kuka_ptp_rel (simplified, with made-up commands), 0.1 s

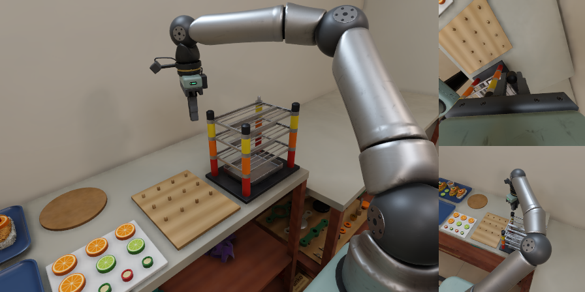R joints 44 50 80 82 -50 87 -31, 599 -3 198, 1 0 -100, 90 -44 0, 21. Torso joints 485. Base. Camera 0 391 471, 69 -55 -47, -65 -76 -5

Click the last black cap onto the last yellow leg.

PTP_REL {A1 2.64, A2 -0.93, A3 0.55, A4 -0.09, A5 0.89, A6 0.93, A7 -1.53}
GRIP(0.2)
